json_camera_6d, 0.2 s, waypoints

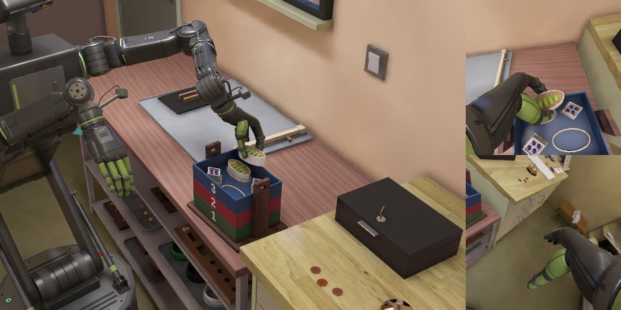R -280 57 1468, -1 84 54, 65 41 -64, 96, tips 15 -12 123, 21 106 124, 4 106 125, -13 107 122, -28 104 102. L 53 -9 1712, 16 98 12, -67 20 -72, 38, tips 14 -20 124, 23 -72 125, 6 -74 125, -10 -43 56, -22 -42 51. Base. Camera 1108, 0 -84 -54
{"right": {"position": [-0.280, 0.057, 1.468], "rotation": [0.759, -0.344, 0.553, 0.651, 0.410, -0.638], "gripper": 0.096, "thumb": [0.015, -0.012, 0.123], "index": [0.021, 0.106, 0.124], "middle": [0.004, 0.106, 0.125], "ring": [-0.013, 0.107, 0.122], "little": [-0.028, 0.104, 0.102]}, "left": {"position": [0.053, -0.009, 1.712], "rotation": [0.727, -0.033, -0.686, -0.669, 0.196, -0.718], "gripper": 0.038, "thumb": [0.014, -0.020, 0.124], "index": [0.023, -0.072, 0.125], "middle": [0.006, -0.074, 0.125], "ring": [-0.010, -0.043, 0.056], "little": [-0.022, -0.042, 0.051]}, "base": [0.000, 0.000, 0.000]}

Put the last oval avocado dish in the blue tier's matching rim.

{"right": {"position": [-0.280, 0.057, 1.468], "rotation": [0.759, -0.345, 0.553, 0.652, 0.411, -0.638], "gripper": 0.096, "thumb": [0.015, -0.012, 0.123], "index": [0.021, 0.106, 0.124], "middle": [0.004, 0.106, 0.125], "ring": [-0.013, 0.107, 0.122], "little": [-0.028, 0.104, 0.102]}, "left": {"position": [0.030, 0.020, 1.677], "rotation": [0.668, -0.005, -0.744, -0.734, 0.157, -0.660], "gripper": 0.024, "thumb": [0.015, -0.034, 0.122], "index": [0.023, -0.065, 0.124], "middle": [0.006, -0.066, 0.123], "ring": [-0.011, -0.043, 0.056], "little": [-0.021, -0.041, 0.052]}, "base": [0.000, 0.000, 0.000]}
